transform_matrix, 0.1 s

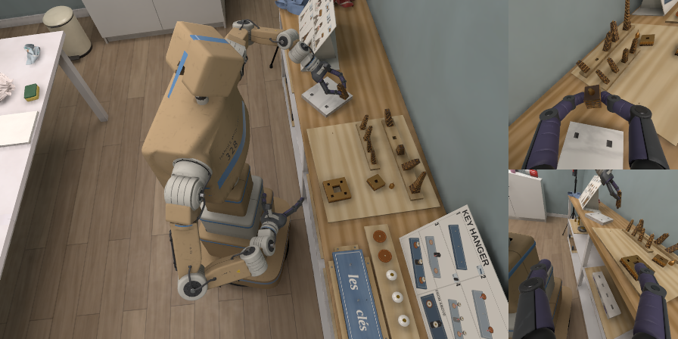R 269 -94 124, 11 94 -33, 98 -5 19, 126, tips 0 -74 146, 0 74 147. L 430 420 182, 79 -23 -56, -43 -86 -26, 16, tips 0 17 145, 0 -16 146. Base. Camera 408 -688 1381, -19 48 -86, 97 21 -9
right matrix: -0.162 0.981 0.112 0.269 0.344 -0.050 0.938 -0.094 0.925 0.190 -0.329 0.124; gripper: 0.126; thumb: 0.000 -0.074 0.146; index: 0.000 0.074 0.147
left matrix: 0.426 -0.435 0.793 0.430 -0.454 -0.861 -0.228 0.420 0.782 -0.263 -0.565 0.182; gripper: 0.016; thumb: 0.000 0.017 0.145; index: 0.000 -0.016 0.146
base: 0.000 0.000 0.000

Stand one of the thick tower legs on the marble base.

right matrix: -0.161 0.981 0.112 0.269 0.342 -0.051 0.938 -0.094 0.926 0.189 -0.328 0.124
left matrix: 0.426 -0.435 0.793 0.430 -0.453 -0.862 -0.229 0.420 0.783 -0.262 -0.564 0.182; gripper: 0.002; thumb: 0.000 -0.008 0.132; index: 0.000 0.020 0.125
base: -0.022 0.045 -0.046
